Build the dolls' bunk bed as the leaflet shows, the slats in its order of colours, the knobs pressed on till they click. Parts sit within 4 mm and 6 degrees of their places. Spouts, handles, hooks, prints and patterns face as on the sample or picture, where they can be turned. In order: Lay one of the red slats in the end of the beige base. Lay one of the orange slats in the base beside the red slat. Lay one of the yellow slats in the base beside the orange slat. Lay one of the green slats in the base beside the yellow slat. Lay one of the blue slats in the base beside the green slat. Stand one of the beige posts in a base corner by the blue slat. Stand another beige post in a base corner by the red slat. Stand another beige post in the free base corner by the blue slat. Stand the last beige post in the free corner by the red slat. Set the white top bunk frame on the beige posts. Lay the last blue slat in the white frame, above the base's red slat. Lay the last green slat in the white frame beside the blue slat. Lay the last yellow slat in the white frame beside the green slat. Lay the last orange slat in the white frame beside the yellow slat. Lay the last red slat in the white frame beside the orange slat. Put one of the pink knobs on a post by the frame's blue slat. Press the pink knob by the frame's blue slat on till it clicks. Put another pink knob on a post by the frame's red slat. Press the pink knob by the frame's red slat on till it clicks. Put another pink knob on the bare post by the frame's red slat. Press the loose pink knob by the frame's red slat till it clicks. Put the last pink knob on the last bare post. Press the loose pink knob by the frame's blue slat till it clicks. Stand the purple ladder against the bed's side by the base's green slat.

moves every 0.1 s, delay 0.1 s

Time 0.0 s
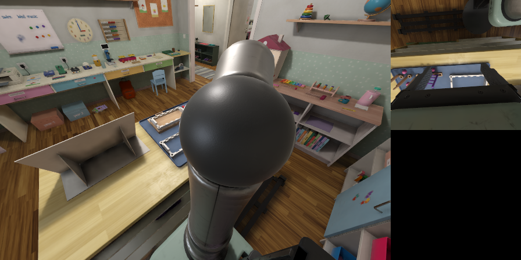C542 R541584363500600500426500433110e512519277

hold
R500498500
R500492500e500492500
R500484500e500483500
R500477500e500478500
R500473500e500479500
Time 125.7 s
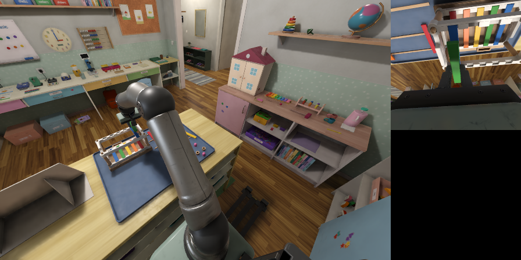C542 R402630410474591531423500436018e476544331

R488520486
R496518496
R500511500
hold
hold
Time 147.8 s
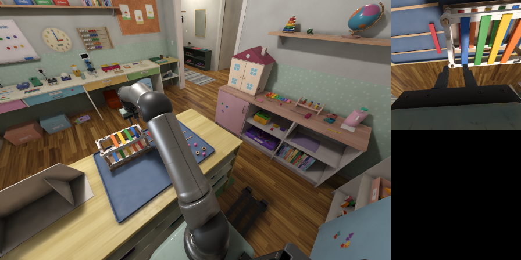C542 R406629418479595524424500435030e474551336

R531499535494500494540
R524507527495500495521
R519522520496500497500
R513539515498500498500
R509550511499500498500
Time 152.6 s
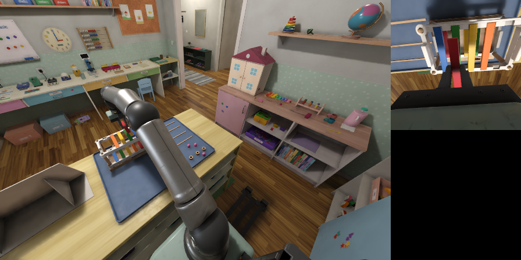C542 R393629405491599511424500435018e462558335

R468506466
R470509469
R474513473
R479516478
R488518487
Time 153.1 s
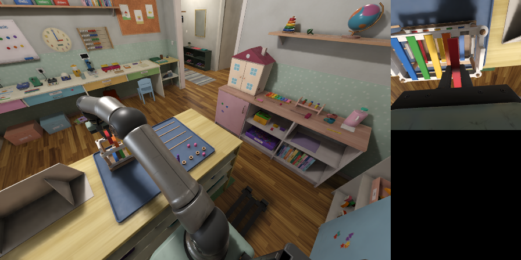C542 R376633387491599511424500435018e454559328

R496516496
R500509500
hold
R500500500
hold
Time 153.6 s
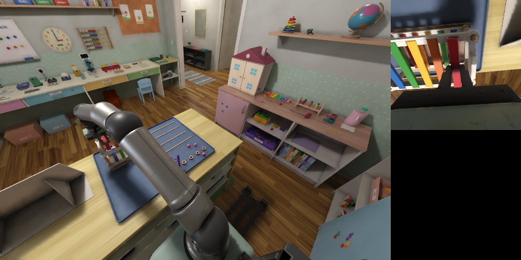C542 R373640384491599511424500435018e451561327

hold
R500501500
hold
R500503500
R500504500500501500500
R500505500
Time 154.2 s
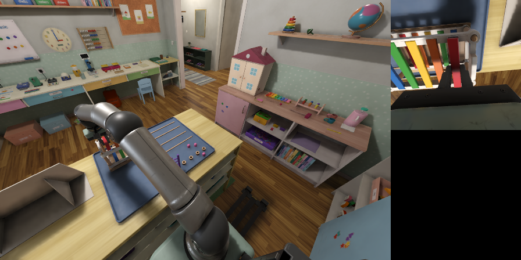C542 R373641384491599511424500436018e451562327

R500505500
R500505500
R500505500
R500503500
hold
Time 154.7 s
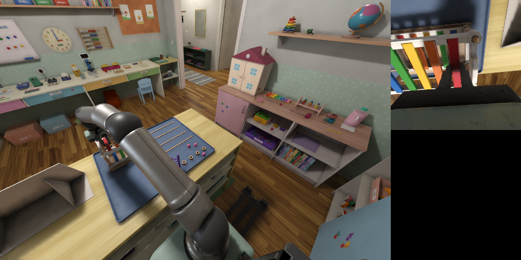C542 R373643384491599511423500436018e451562328

hold
R500501500500500500512
hold
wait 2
R500496500
R501489500
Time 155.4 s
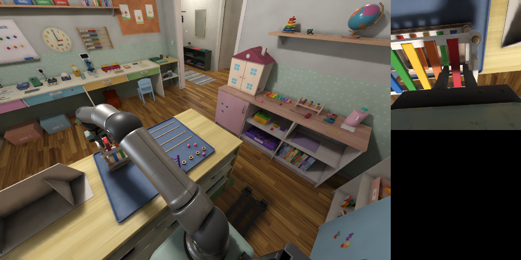C542 R373643384491599511423500436030e451563328

R509482501
R522479501
R537482502499499499500
R547490502
R553498503499500499500
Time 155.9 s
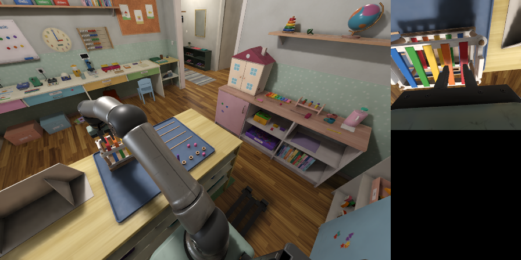C542 R380636384491599511423500436030e458554326

R555503503498500499500
R554506503498499498500
R554508503
R554508503499500499500
R554508503498500499500
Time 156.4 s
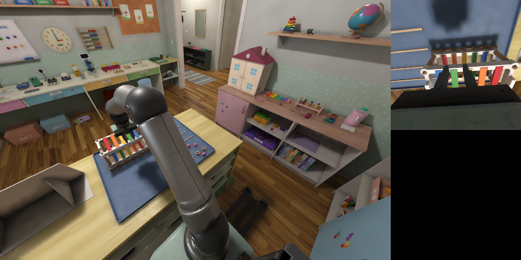C542 R412637386493599508424500435030e475540324

R554509503
R554509503499499498500
R554508503499499498510
R553509503
R554509503498500499500
